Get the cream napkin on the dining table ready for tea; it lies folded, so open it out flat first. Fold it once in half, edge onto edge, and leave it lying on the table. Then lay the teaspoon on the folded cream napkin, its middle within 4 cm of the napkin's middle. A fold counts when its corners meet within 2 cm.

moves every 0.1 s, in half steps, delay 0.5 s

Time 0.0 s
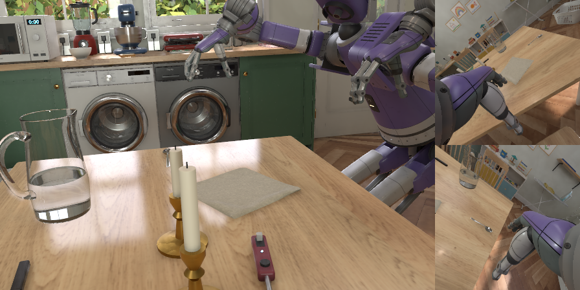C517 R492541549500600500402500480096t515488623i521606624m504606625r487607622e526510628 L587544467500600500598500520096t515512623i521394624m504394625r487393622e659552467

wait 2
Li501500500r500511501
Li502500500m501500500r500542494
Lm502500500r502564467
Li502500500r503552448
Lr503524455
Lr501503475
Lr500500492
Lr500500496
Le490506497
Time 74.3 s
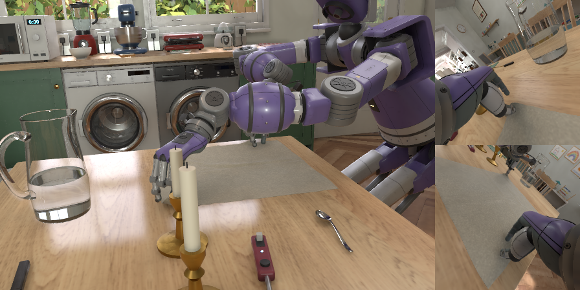C517 R528591542500600500425500434014t515526624i515567625m506543572r490541566e524539631 L470586439482595475555531578016t515475625i515432626m507456574r490460566e568549478

R422472490495524503500
R412488490493530505500
R411496489493532505500
R411500489493534505500
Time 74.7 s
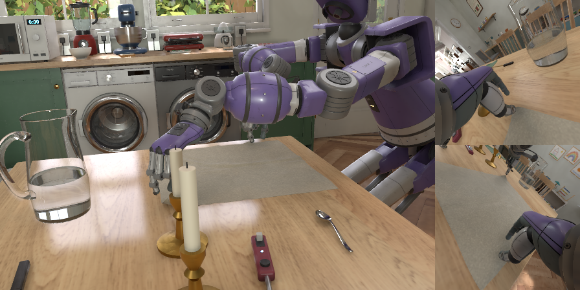C517 R524584542500600500425500434018t515524624i515570625m506543574r490541566e524535632 L469581439488598483557521580016t515475625i515432626m507456574r490460566e564544481

R411500489491534505500
R411500489491534505500
R412500490492534506500
R415500490492532506500
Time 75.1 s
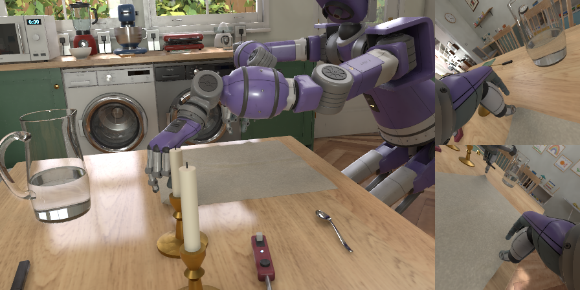C517 R506581539497600496413495452017t515524624i515570625m506543574r490541566e523534629 L469581439489598485557519580016t515475625i515432626m507456574r490460566e563543482

R414500488492532506500
R411500489492534506500
R409500487492534506500
R412500487492534506500
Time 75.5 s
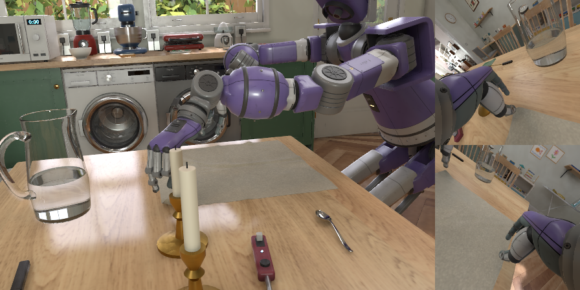C517 R486581537492599491403490476017t515524624i515570625m506543574r490541566e524535623 L469581439489598484557519580016t515475625i515432626m507456574r490460566e563543482

R418500487494532508500
R431500490494524508500
R450498492495518506500
R473500496497510503500
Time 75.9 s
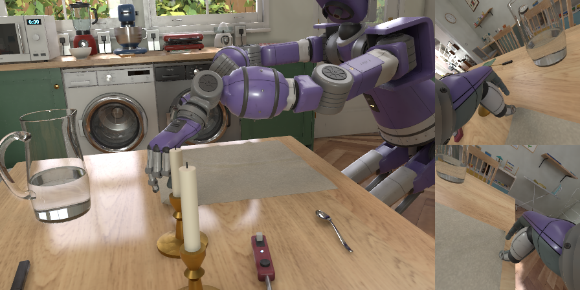C517 R466580534486598488401487502017t515524624i515570625m506543574r490541566e525535611 L469581439489598484557519580016t515475625i515432626m507456574r490460566e563543482

hold
hold
R500500500
R500500500497502500500 Lt500502500i500499500
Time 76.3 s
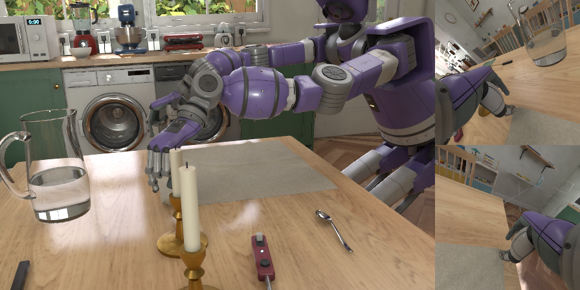C517 R451580532481597487404484522017t515524624i515570625m506543574r490541566e531535593 L469581439489598484557519580016t515475625i515432626m507456574r490460566e563543482

R502506501491508498500 L503502503503500500500
R503512503484516494500 L506506505504500498500t500501500
R506516502478520492500 L509508505505500497500
R506516502478520492500e494502508 L509510505505500497500
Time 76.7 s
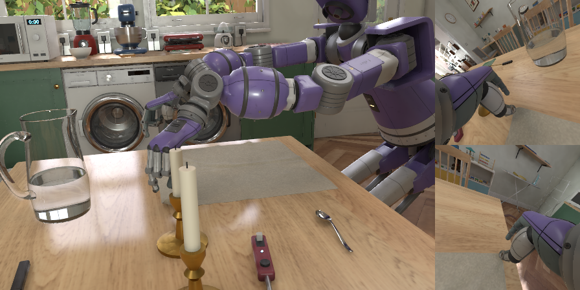C517 R450580532480597487404483523017t515524624i515570625m506543574r490541566e532535591 L469581439489598484557519580016t515475625i515432626m507456574r490460566e563543482

R503518503479520493500 L508512506504500495500
R503520503482518493500 L505516507503500497500
R503526503487512494500 L503522505503500497500
R502526501494506498500 L503524503
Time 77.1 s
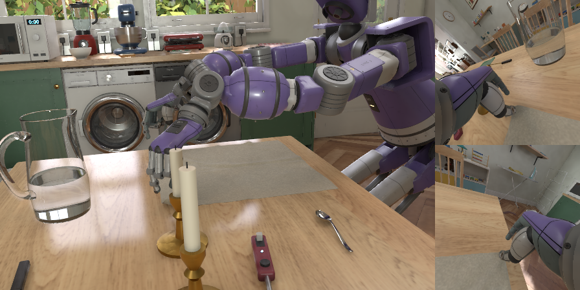C517 R451582532481596478407490534017t515524624i515570625m506543574r490541566e531537593 L471582440490599487557516581018t515476625i515431626m507456574r490460566e564543481

R500526500497502500500 L502524501
R501520498 L500522500
R500512500500500500500 L500514500
hold
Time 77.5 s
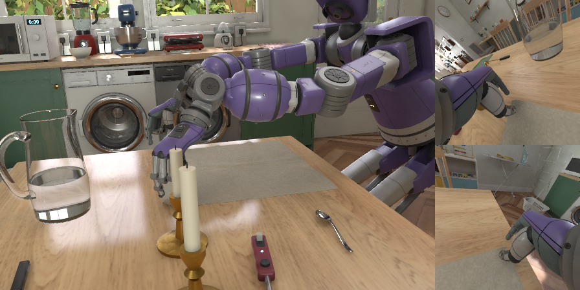C517 R451587532483593468412499547017t515524624i515570625m506543574r490541566e531538594 L472585441493599490557513581018t515476625i515431626m507456574r490460566e564545481

hold
hold
Rt500502500i500498500 Lt500496500i500503500
Rt500504500i500496500 Lt500494500i500505500
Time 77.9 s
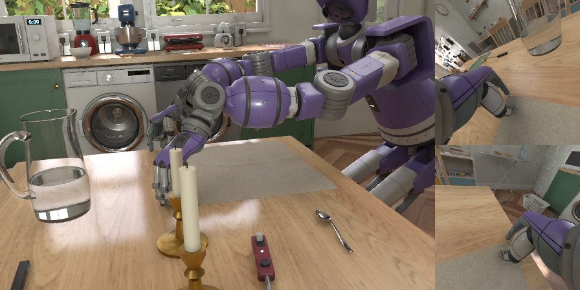C517 R452591532482593467412500548017t515524624i515570625m506543574r490541566e531540594 L472590442493599490557512581018t515476625i515431626m507456574r490460566e564547482

Ri500496500 Lt500494500i500505500
R500502500t500504500i500496500 Lt500495500i500506500
Rt500504500i500496500 Lt500495500i500506500
Ri500495500 Lt500495500i501506500
Rt499504500i500495500 Lt500495500i501506500
Rt499504500i500495500 Lt500495500i501506500
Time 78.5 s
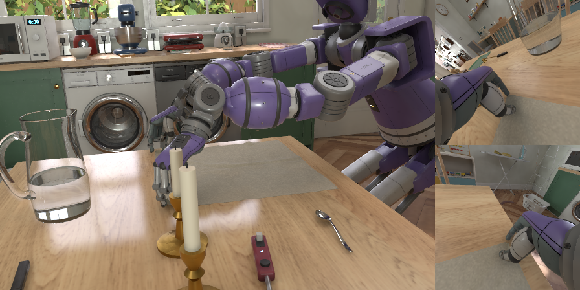C517 R452591532482593467412500548013t516527624i515567625m506543574r490541566e532540594 L472590442493599490557512581012t515472625i515434626m507456574r490460566e564547482

Rt499504500i500495500 Lt499495500i500506500
Rt499504500i500495500 Lt499495500i500506500
Rt499505500i500495500 Lt500494500i501506499
Ri501494500 Lt500493499i501507498
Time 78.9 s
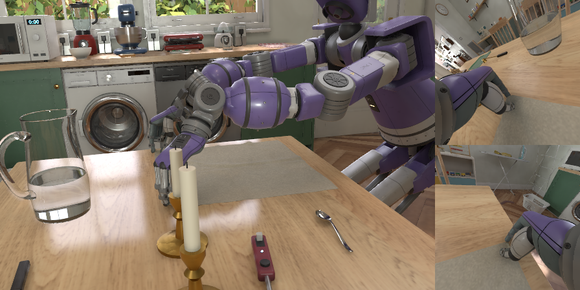C517 R452592532482593467412500548007t516531624i516562625m507543574r490541566e532541594 L472590442493599490557512581003t515466625i516441626m507456574r490460566e564546482

Rt500506500i501494500
Rt499506500i501494499 Lt501495498i501505498
Rt500506499i501495498 Lt501490497i502510497m500500498r500500498
R499502502t499508499 L498502499t501489496i502512496m500500497r500500497
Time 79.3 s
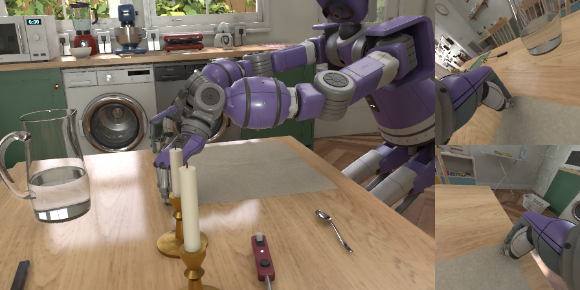C517 R452591532482593467412500548001t516534625i516557626m506543574r490541566e532541594 L472590442493599490557512581000t515461625i516447626m507456574r490460566e564546482

Lm500500497
Rt499507499i500497499 L500500500m500500497r500500497
Rt499507499 Lt501488496m500500497r500500497
Ri500496499 Lm500500497
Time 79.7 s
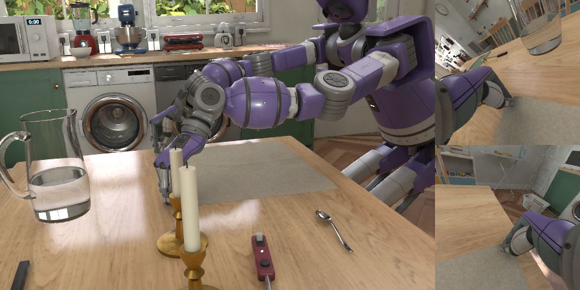C517 R452591532482593467412500548000t516539625i517551625m506543574r490541566e532540594 L472590442493599490557512581000t515460625i516446626m507456574r490460566e564546482

Lm500500497r500499497
Rt499507498i500498499 Lm500500497
Rt500511497i501494498m500500499r500500499 Lm500500497r500499497
Rt501515495i502490496m500500497r500500497 Lm500500497r500499497
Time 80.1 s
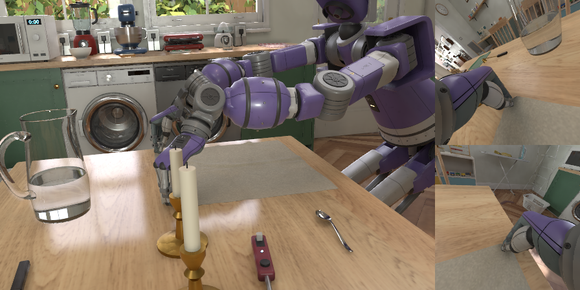C517 R452591532482593467412500548000t516541626i517552626m506543574r490541566e531540594 L472590441493599490557512581000t515461625i516448626m507456570r490460562e564547482

Rt501514495
Rm500500497r500500497 Lm500499498r500499498
Rm500500497r500500497 Lr500499499
Rm500500497
Rm500500497r500500497
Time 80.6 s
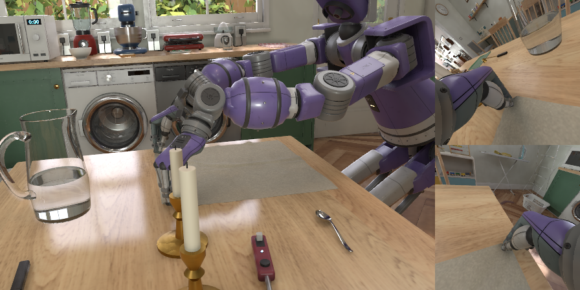C517 R452591532482593467412500548000t515543626i516554626m506544574r490541566e531540594 L472590441493599490557512581000t515461625i516448626m507456565r490459558e564547482

Rm500500497r500501497
Rm500500497
Rm500500497r500501497
Rm500500497
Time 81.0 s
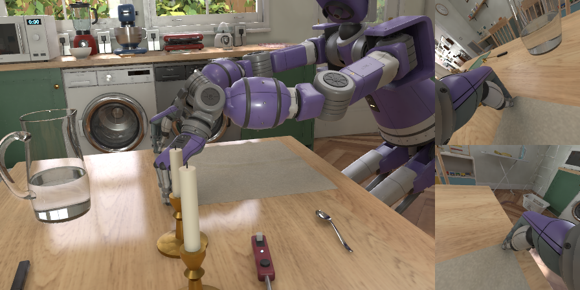C517 R452591532482593467412500548000t516544625i517554626m506544569r490541561e531541594 L472590441493599490557512581000t515461625i516448626m507455563r490457556e564547482

Rm500501498r500501498
Rm500501498
Rr500501499
hold
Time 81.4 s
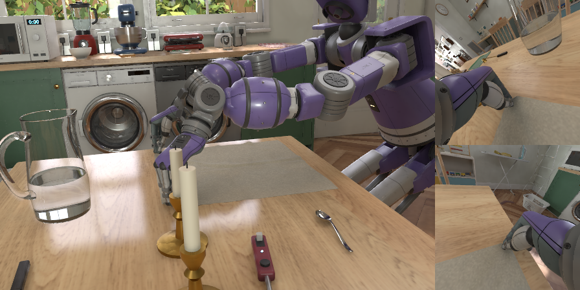C517 R452591532482593467412500548000t516544625i517554626m507544565r490542558e531541594 L472590441493599490557512581000t515461625i516448626m507455563r490457556e564547482

hold
R508484499503496500500 L506486502502504501500
R516468500507492501500 L513470503502508501500e525492469
R523456501509488502500t500511497i501490497 L519460505500512500500e531488466
R523456501507488501500t501512496i502489496 L519462505500512500500e527490470
R514472499 L512476505
R504492498503498500500 L503494500500502500500
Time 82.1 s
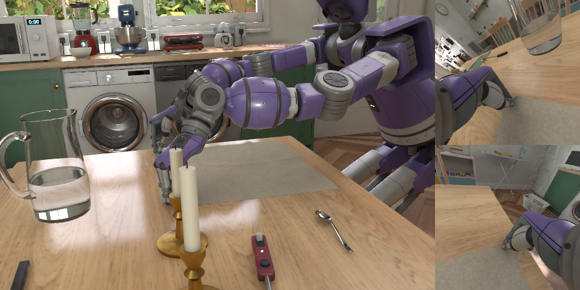C517 R452590532483593468412500547000t515544625i517554626m507545563r490543556e531540595 L473589442493599490558512580000t515461625i516448626m507455563r490457556e565547480

Rt500499499i499498499m500499504r500499503
R500502500t500500499i499497499m500499507r500498506 L500500500
Rt500505498i500492498m500499507r500498507
Rt501506498i501493498r500499504
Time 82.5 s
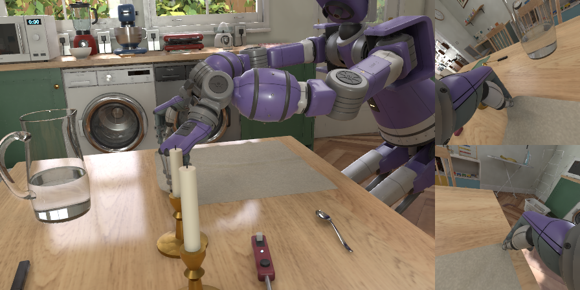C517 R456582532484594471409497540000t515544625i517554626m507545563r490543556e528536600 L476581443492599490564513576000t515461625i516448626m507455563r490457556e571545474

R500500500m500500501r500500501
R497502500498502499500t501504498i501496498
R489508501496506499500t501497499i500505500m500500501r500500501
R484512500494508498500t500489499i498514501m500500504r500499503
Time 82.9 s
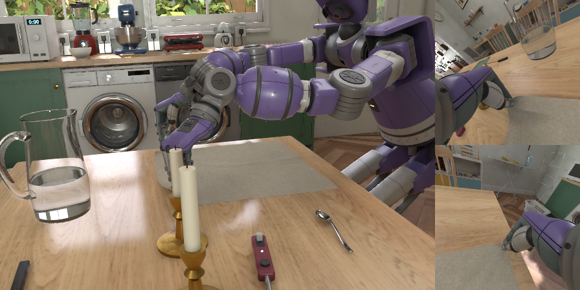C517 R457582532484595472408496540000t515542625i516554626m507544568r490541560e528536600 L476581443492599490564513576000t515461625i516448626m507455563r490457556e571545474

R483512499493508496500t500487499i498520501r500499504
R484512500493510499500i498515500
R487514500494508501500t500495500i499506499
R490516500497506500500
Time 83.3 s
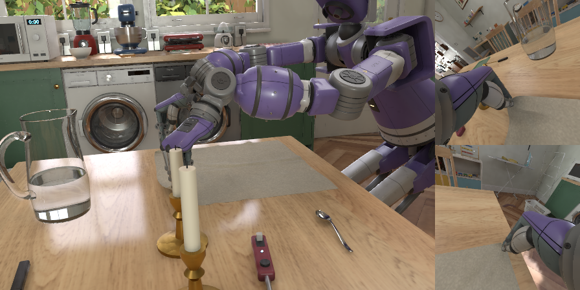C517 R456583532484595471409497541000t515540625i517550625m507544570r490541562e529536599 L476581443492599491564513576000t515461625i516448626m507455563r490457556e571545474

R494518501498504499500
R498516499
R498516499
R500516500
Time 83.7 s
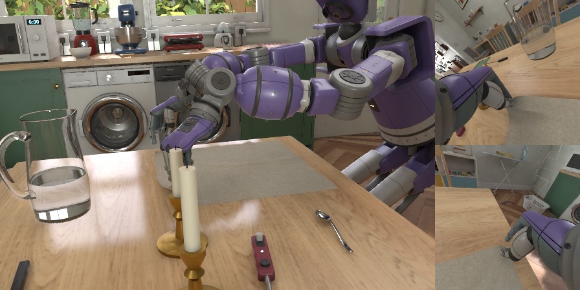C517 R452586532483593467412501548014t515527624i515568626m507544574r490540566e531538595 L476581443492599491564513576000t515461625i516448626m507455563r490457556e571545474

R500516500
R499512502
hold
hold
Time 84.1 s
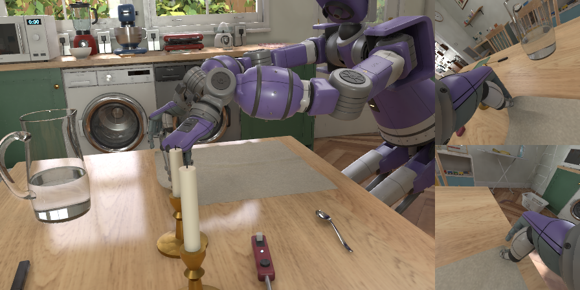C517 R451590532484593467413502549013t515527624i515567626m507544574r490540566e532539592 L476581443492599490564513576000t515461625i516448626m507455563r490457556e571545474

R501506498502500501500t500503500i500497500
R503506497502500504500t500505500i500495500
R504506498
Rt501505500i501495500
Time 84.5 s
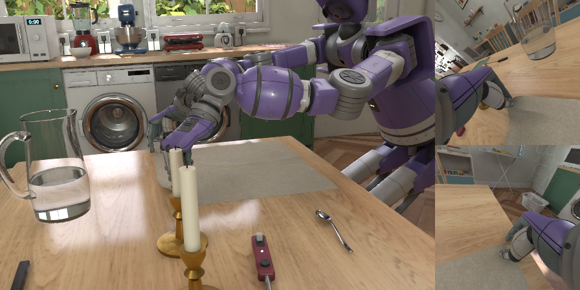C517 R451591532483593467413502549013t515527624i515566625m507544574r490540566e532540592 L476581443492599490564513576000t515461625i516448626m507455563r490457556e571545474

Rt500505500i501495500
R500506500t500505500i501495500
Rt499506500i500495500
R500506500t499507499i500495500
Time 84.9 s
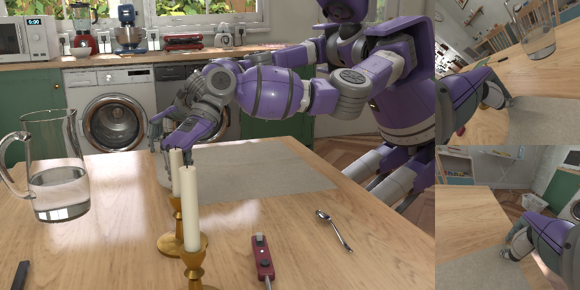C517 R452591532481593468413500549009t515529624i515563626m507544574r490540566e532540593 L476581443492599491564513576000t515461625i516448626m507455563r490457556e571545474

Rt499507499i500495500
Rt499507499i501494499
Ri501494499
Rt499505500i501495499
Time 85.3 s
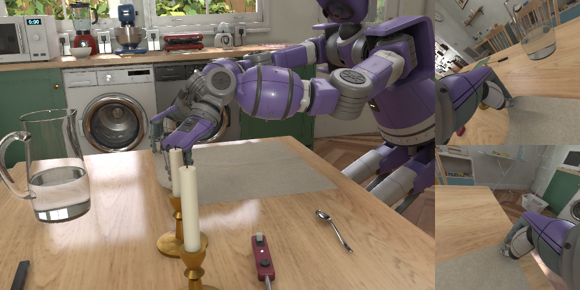C517 R452591532481593467413500549003t516532625i516557626m507544574r490540566e532540593 L476581443492599491564513576000t515461625i516448626m507455563r490457556e571545474

Rt499506500
Rt499507499
Rt499508499
Rt500507497i501495498
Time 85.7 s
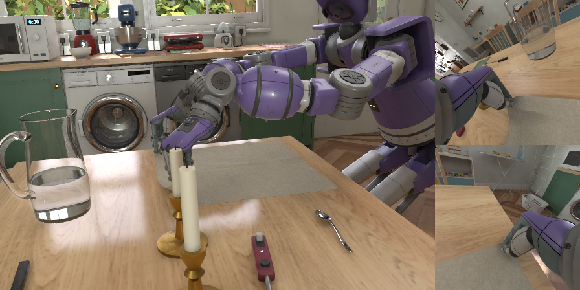C517 R452591532481593467413500549000t516538625i517551625m507544574r490540566e532540593 L476581443492599491564513576000t515461625i516448626m507455563r490457556e571545474

R502504501t500512496i502490497m500500498r500500497
R507490501504494501500t500513495i502488496m500500497
R513472500507490501500m500500497
R517458501508488499500t500512496i500490496m500500497r500500497
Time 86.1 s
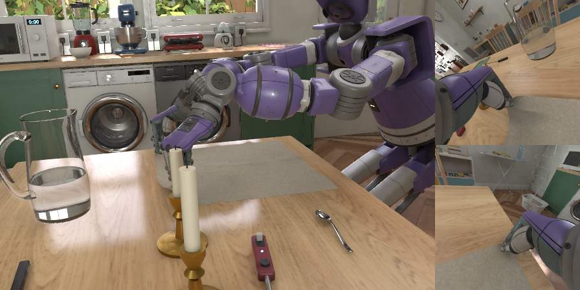C517 R452591532481593467413500549000t516539626i517550625m507544574r490540566e532540593 L476581443492599491564513576000t515461625i516448626m507455563r490457556e571545474

R518456500508486499500t501513496i501490496m500500497
R511474499i501490496m500500497r500500497
R504492501m500500497r500501497
Rt500504499i498503501r500501498
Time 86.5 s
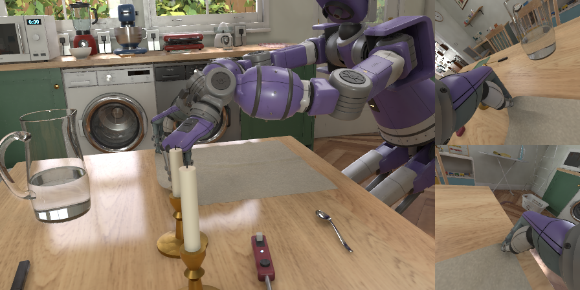C517 R453590532482593469412498547000t515540625i518549625m507544572r490540564e530539596 L476581443492599491564513576000t515461625i516448626m507455563r490457556e571545474

R500500500i499503501m500500502r500501502
Rm500500505r500500504
Rt501507498i501496499r500499505
Rt501507498r500499502
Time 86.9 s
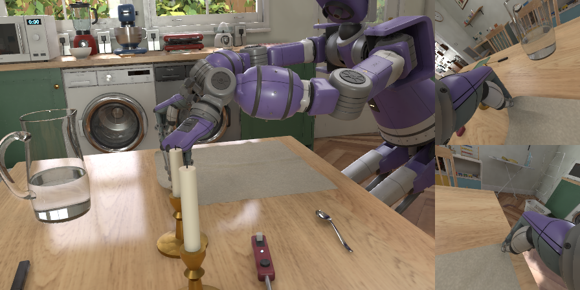C517 R456583532484595472408497540000t515539626i518548625m507544568r490540560e529536599 L476581443492599491564513576000t515461625i516448626m507455563r490457556e571545474

hold
hold
Rm500500499
Rt500505498i500496499
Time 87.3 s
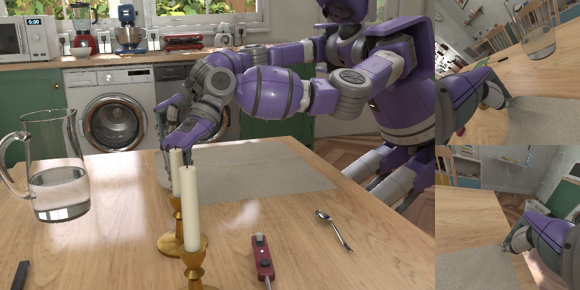C517 R456583532484595472408497540000t514540625i516552626m507544570r490541562e529536599 L476581443492599491564513576000t515461625i516448626m507455563r490457556e571545474

hold
hold
Rt501506498i501497499r500501499
Rt501506498
Rt501505498i501498499
Rt501503499i500501500m500500501r500500501
Rt501503499i500502500m500500502r500499502
Rt500503499
Rm500500502r500500502
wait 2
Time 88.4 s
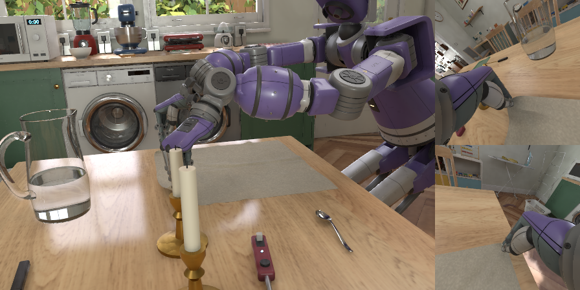C517 R456583532484595472408497540000t515539625i517550625m507544572r490540564e529536599 L476581443492599491564513576000t515461625i516448626m507455563r490457556e571545474

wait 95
Rt500503499
hold
hold
hold
hold
hold
hold
Rt500504499
hold
hold
hold
hold
hold
hold
hold
hold
hold
hold
hold
hold
hold
hold
hold
hold
hold
hold
hold
hold
hold
hold
hold
Rt500503499
hold
hold
Rt500504499
hold
hold
hold
hold
hold
hold
hold
hold
hold
hold
hold
hold
hold
hold
hold
hold
hold
hold
hold
hold
hold
hold
hold
hold
hold
hold
hold
hold
hold
hold
Ri500501500
hold
hold
Ri500502500
hold
hold
R501504496t501502499i500503501
R504508493497502500500t500496500i499510502
R506512489496506502500t500487499i498517501m500500501
R509514489496508502500t500484499i498520500r500499501
R510516485497510500500t500488500i498514499
R510516485494510501500i499507499
R509514486496508502500
